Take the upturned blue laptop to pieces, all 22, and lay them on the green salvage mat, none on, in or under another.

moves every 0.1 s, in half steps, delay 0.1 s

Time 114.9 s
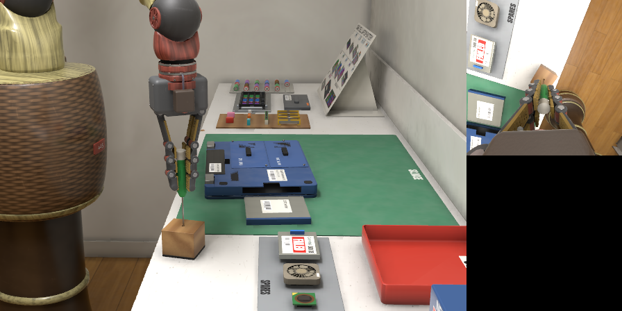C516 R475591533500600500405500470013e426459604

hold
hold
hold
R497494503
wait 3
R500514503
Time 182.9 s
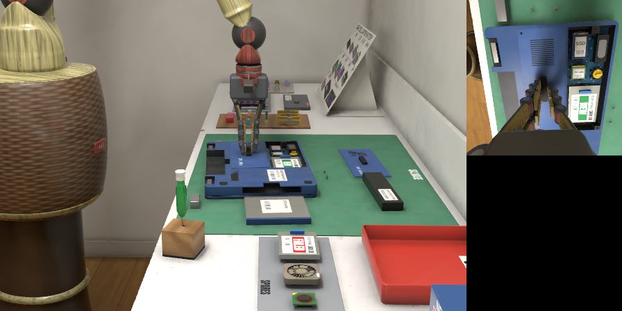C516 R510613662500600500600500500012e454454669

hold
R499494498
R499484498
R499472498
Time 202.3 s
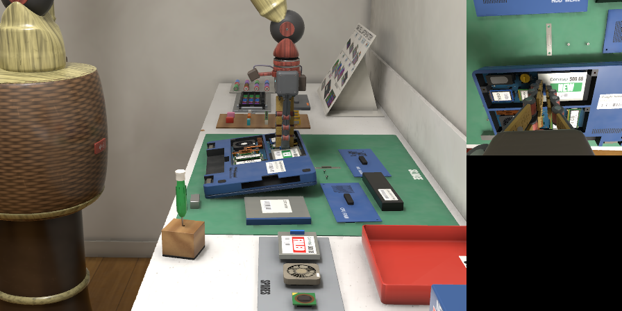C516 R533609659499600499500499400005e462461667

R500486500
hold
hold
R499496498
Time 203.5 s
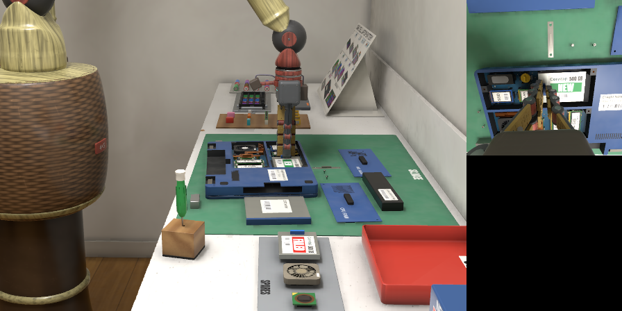C516 R534615659499600500501500400005e465465667

R495428497
R495438497
R493482498
R497506500
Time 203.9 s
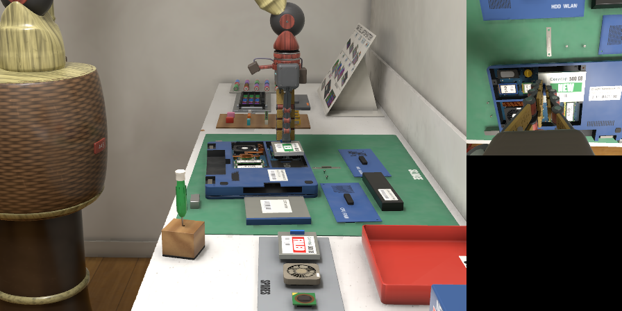C516 R533605659500600500501500400005e461458667

hold
hold
hold
R493494498
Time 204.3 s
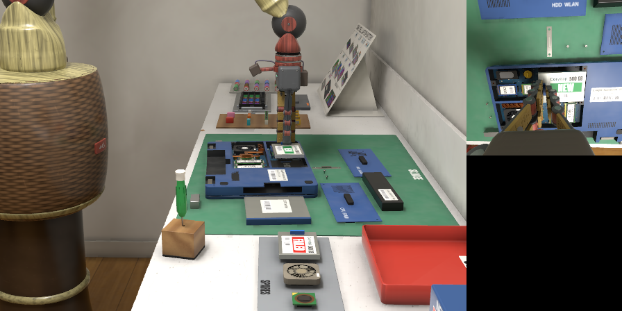C516 R534606659499600500501500400005e462459667

R493494498
hold
hold
R513482521
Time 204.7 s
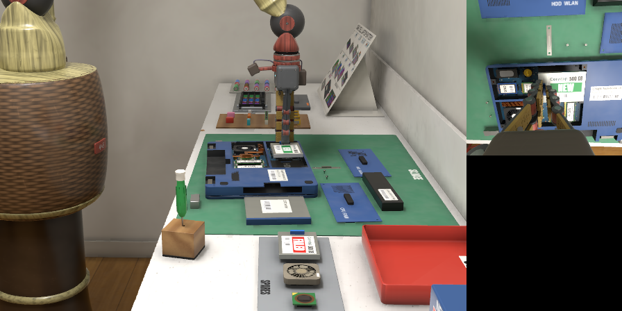C516 R533606659500600500501500400005e461459667

R529470546
R548468570
R558480585
R565488592
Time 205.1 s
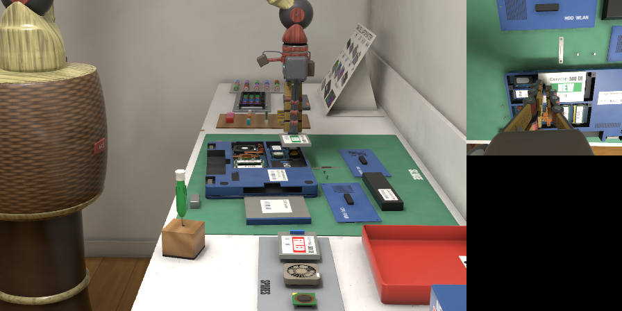C516 R540601670499600499501499400005e463459672

R567492595
R567494595
R567496595
R568500597
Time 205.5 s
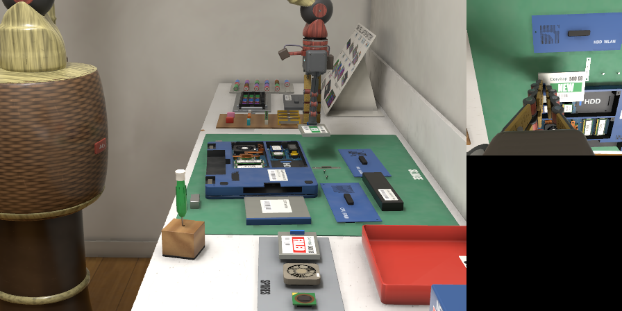C516 R555601690499600499501499400005e469467683

R567506598
R565512592
R559518586
R548528570
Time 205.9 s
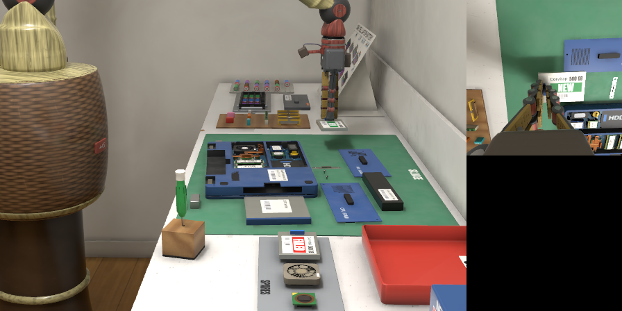C516 R570603710499600499501499400005e476482694

R533538551502502496500
R517544525
R502544506
R497536497
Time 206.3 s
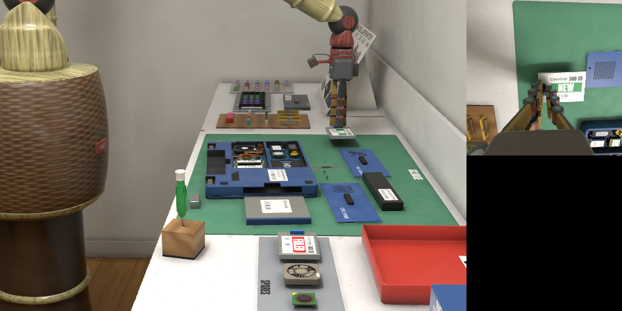C516 R576612720500600499500499400005e481498700

R496528495500500500510
R497514497500500500508
R496506498
R496500498
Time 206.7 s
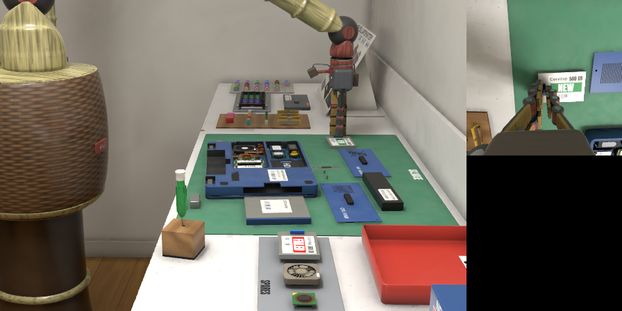C516 R576618720500600500500500400005e482503700

hold
hold
hold
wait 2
R496482498
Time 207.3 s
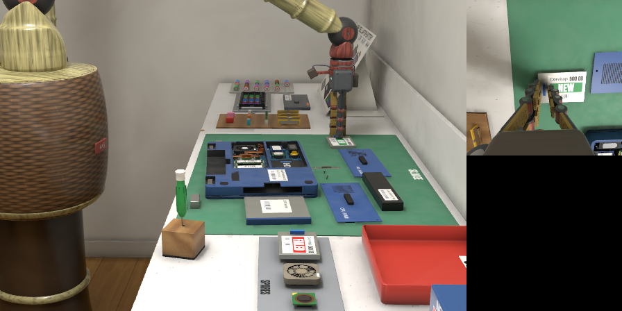C516 R576619720500600500500500400014e482504700

R496470498
R496454498
R492450494
R471448475
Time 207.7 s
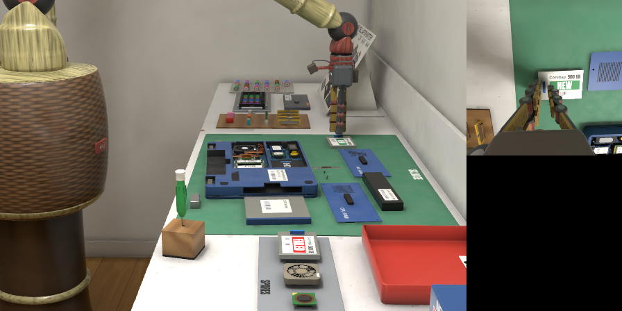C516 R576614720500600500500500400014e481500700

R442456452
R421466434
R412476426
R408486421
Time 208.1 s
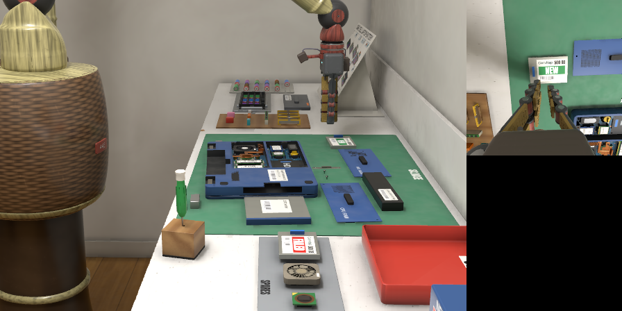C516 R567606711501600500500500400014e476482695

R405490421
R403492420
R403494420
R405496418
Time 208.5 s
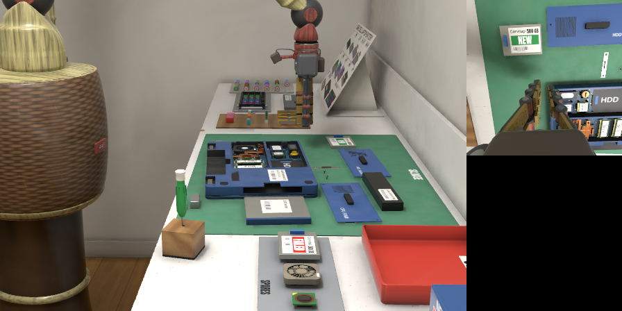C516 R547604695501600500500500400014e466465687

R405498418
R405500418
R403504420498498501500
R409508426
